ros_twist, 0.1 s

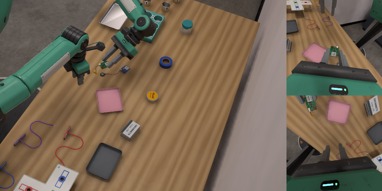R 529 -143 981, 0 1 -100, 72 -69 -1, 30. L 600 6 935, -56 -60 -57, -73 68 1, 29. Camera 867 -994 2127, -6 59 -80, 97 22 9

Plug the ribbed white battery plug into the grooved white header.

right_twist: {linear: {x: 0.023, y: -0.235, z: 0.044}, angular: {x: 0.00, y: 0.00, z: 0.00}}
right_gripper: {position: 0.030}
left_twist: {linear: {x: 0.087, y: -0.144, z: -0.012}, angular: {x: 0.12, y: -0.10, z: -0.09}}
left_gripper: {position: 0.015}
